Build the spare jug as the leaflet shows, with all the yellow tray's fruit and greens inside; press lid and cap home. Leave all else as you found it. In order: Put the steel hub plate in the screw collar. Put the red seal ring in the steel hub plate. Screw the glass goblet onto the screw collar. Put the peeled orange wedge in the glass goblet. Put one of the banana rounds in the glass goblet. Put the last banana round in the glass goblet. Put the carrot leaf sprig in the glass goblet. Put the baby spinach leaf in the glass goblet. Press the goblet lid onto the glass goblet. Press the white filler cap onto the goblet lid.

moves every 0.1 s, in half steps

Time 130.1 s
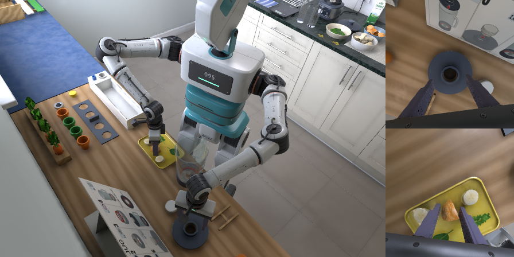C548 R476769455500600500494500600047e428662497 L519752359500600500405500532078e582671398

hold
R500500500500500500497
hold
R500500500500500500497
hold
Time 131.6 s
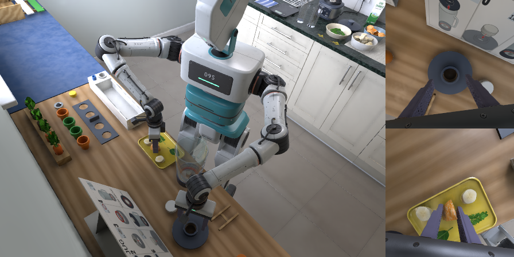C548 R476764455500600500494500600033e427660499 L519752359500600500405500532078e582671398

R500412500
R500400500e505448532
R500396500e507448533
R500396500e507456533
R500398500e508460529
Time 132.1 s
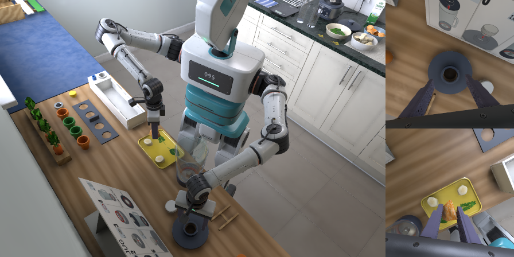C548 R476737455500600500494500600033e428647508 L519752359500600500405500532078e582671398

R501398498e510464525
R507402494e516464515
R530424473
R554452450
R568478434
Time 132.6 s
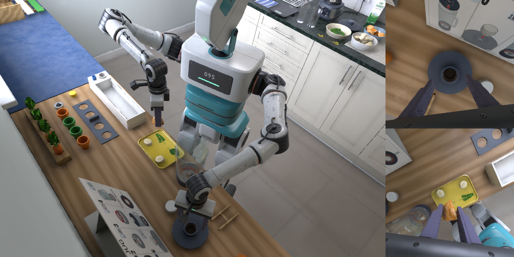C548 R483714449500600500494500600033e435638506 L519752359500600500405500532078e581671398

R574496430
R577502429e569492422
R577502429e573496427
R577502429e573504432
R574510430
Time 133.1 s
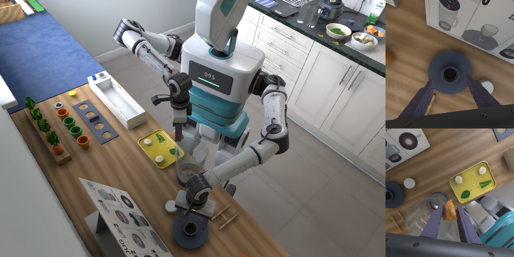C548 R504714430500600501494499600033e454637484 L519752359500600500405500532078e582671398

R558538443
R540570462
R521592478
R509602488e508540473
R505600493e507538477
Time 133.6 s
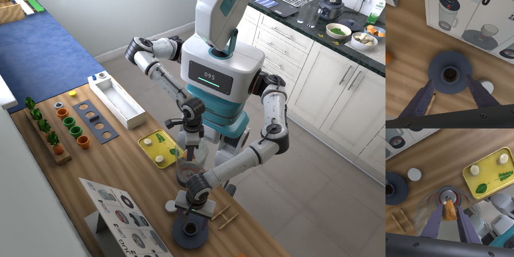C548 R514733420500600501494499600033e464647472 L519752359500600500405500532078e582671398

R504592495
R503570497
R503544497498500499515
R501520498
hold
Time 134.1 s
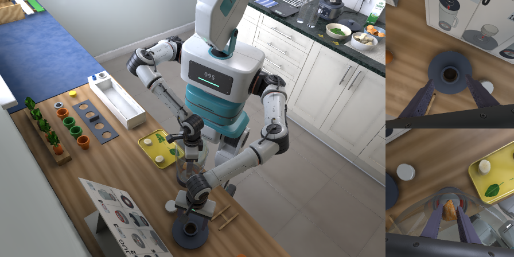C548 R515749419500600500494500600033e465655468 L519752359500600500405500532078e582671398

hold
hold
R500500500
hold
hold
R497480501500492500500
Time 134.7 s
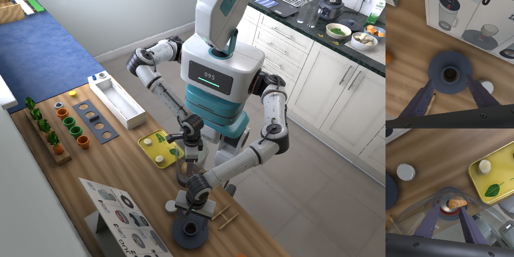C548 R515750419500600500494500600048e464655468 L519752359500600500405500532078e582671398

R497456501500482500500
R497430503500470500500
R496412505502460501500e492464521
R493400506502454501500e493460523
R493396508500452500495e491464522
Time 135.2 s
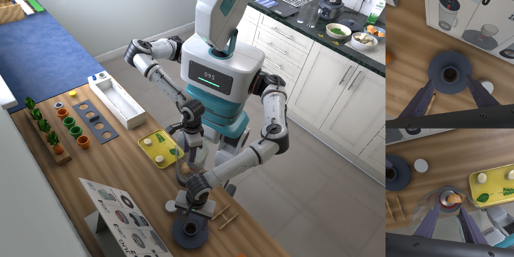C548 R514729420500600500464500593048e462647473 L519752359500600500405500532078e582671398

R486402514500450500500e484470526
R474414524502448501500e475474531
R450448545502448501500e449484543
R431480563500450500500
R421496570500452500500
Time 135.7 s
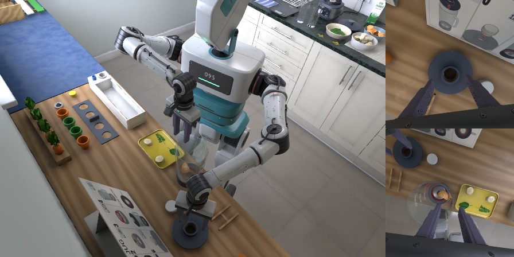C548 R503711430500600499424501565043e450641484 L519752359500600500405500532078e582671398

R421500572502452501500
R423502573502452501500e428516571
R423502573502454501500e434518577
R423500573502454501500e439524580
R423502573502452501500e444532584
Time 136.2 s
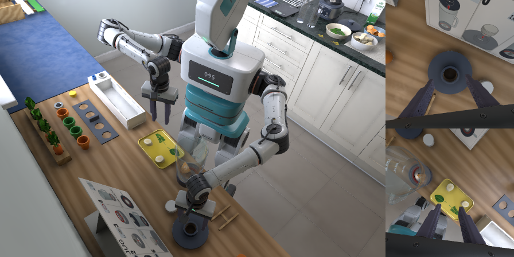C548 R481710450500600499403501525043e429647505 L519752359500600500405500532078e582671398

R421506570502452501500e452536586
R427514566502452501500e459540583
R447544548502448501500e469544559
R470578529502446501500
R487598512502450501500
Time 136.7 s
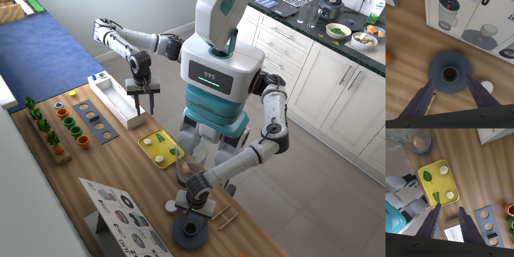C548 R465720465501600500403501476043e419659525 L519752359500600500405500532078e582671398

R497604503501454503500
R500600500499456502500
R500592500500458500500e494538493
R500570500500468500500e499524491
R502546501500478500500
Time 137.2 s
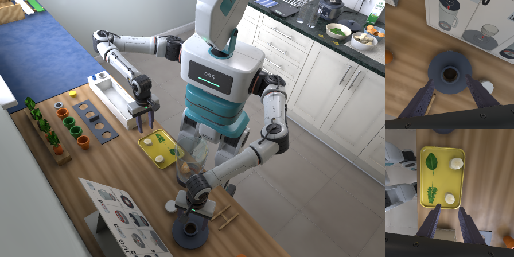C548 R465746466500600501420500441043e417670523 L519752359500600500405500532078e582671398

R502522501
hold
hold
R501506498500488500500
R501512498500474500500
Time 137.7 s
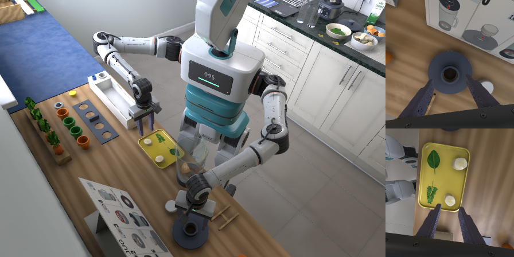C548 R465749466500600501425500434043e416672522 L519752359500600500405500532078e582671398

R503516499500464500500
R503520497500456500500
R503522497500452500500
R503526497498454499500
R503534499498468499500
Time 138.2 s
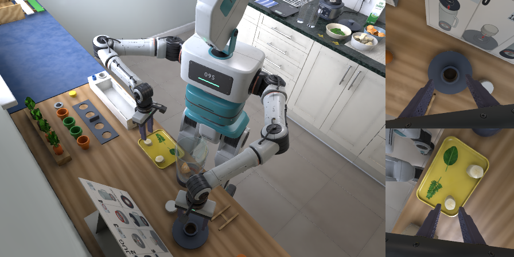C548 R466755465500600500457500410043e417675520 L519752359500600500405500532078e582671398

R500544500500484500500e501514492
R500550500500494500500e502514490
R500548500
R500536500
R500524500500500500497
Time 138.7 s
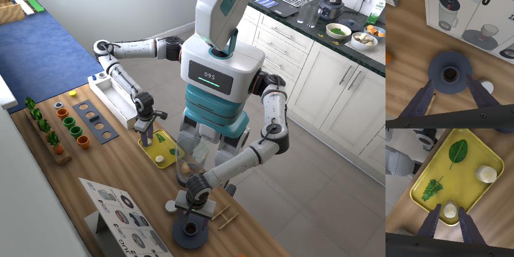C548 R466767465500600501465501407043e417680518 L519752359500600500405500532078e582671398

R500512500
R500504500
R500500500500500500497
hold
R500500500500500500497
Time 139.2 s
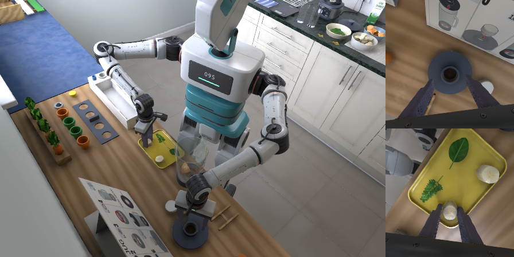C548 R466769465500600501465501406037e417680518 L519752359500600500405500532078e582671398

hold
R500500500500500500497
hold
R500500500500500500497
hold
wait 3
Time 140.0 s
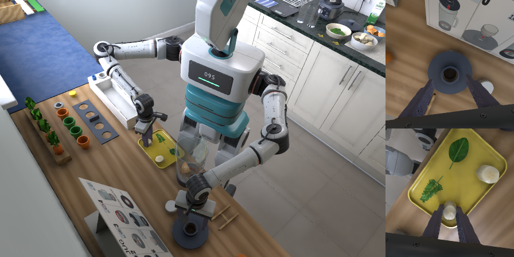C548 R466769465500600501465501406030e417681518 L519752359500600500405500532078e582671398

R500480500
R500456500
R500430500
R500410500
R500398500e502452511
